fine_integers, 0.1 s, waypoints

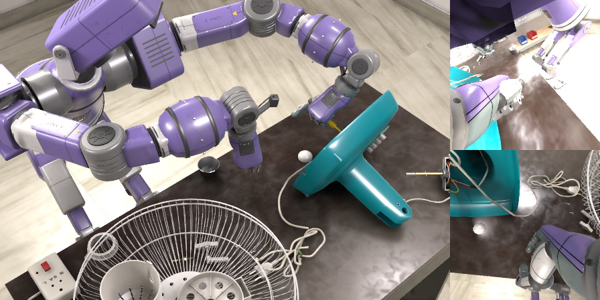R 441 256 89, -62 37 -69, 65 -25 -71, 16, tips 17 25 106, 17 68 107, 6 44 74, -10 40 66. L 440 502 25, -19 14 -97, 6 99 13, 0, tips 54 -100 78, 23 -46 56, 5 -44 52, -12 -42 47. Camera 1203 -369 1143, -55 40 -73, 61 79 -3
44087,25639,8858,-19959,-12987,4412,1557,1682,2537,10635,1737,6836,10744,628,4351,7394,-986,4004,6610,43964,50153,2525,-653,-29355,-1950,0,5427,-9959,7791,2295,-4593,5596,489,-4378,5186,-1250,-4221,4738

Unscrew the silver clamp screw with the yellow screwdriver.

44091,25585,8857,-19957,-12990,4417,1541,1691,2556,10569,1761,6858,10788,629,4353,7404,-988,4004,6619,44095,49077,2491,37,-29589,126,0,5490,-9951,7799,2305,-4809,5513,488,-4755,5247,-1314,-4386,4579
